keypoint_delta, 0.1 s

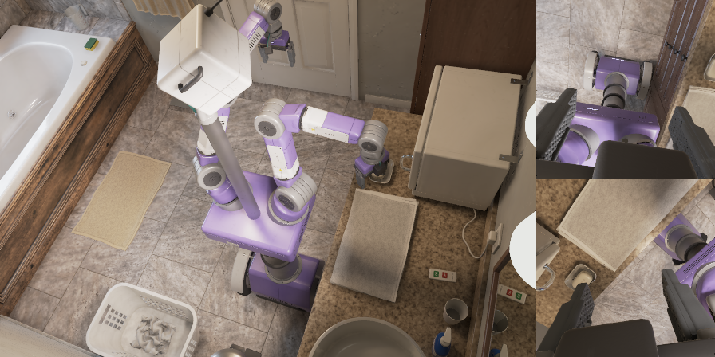R 103 1258 724, 0 100 0, -85 0 -52, 70. L -172 1159 1188, 0 100 0, 94 0 -35, 94. Camera 2567, -16 85 51, 98 18 0

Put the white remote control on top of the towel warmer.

R509518492503499501507501494 L500500500
